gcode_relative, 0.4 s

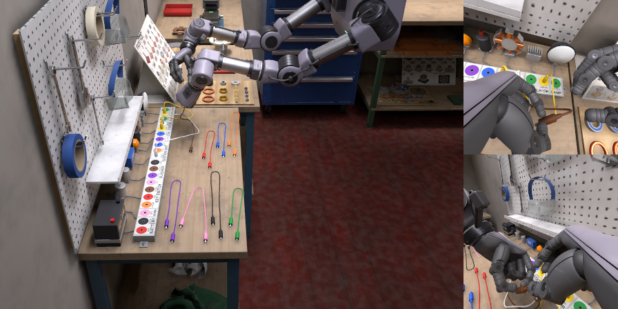R 690 -40 177, -18 68 -71, 87 45 21, 22, tips 15 28 125, 22 65 126, 5 66 125, -11 40 66, -27 38 59. L 674 5 117, -29 -72 -63, -86 -9 49, 2, tips 15 -31 109, 21 -52 110, 5 -44 63, -12 -43 56, -28 -40 51. Base. Camera 753 1719 1000, -12 -82 -56, -99 14 0

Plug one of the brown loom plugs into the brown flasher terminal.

T1 G91 G1 X0.0 Y0.0 Z0.0 A0.0 B0.0 C0.0 S22.0
T2 G91 G1 X-0.5 Y-1.0 Z0.2 A0.0 B0.0 C0.0 S0.0
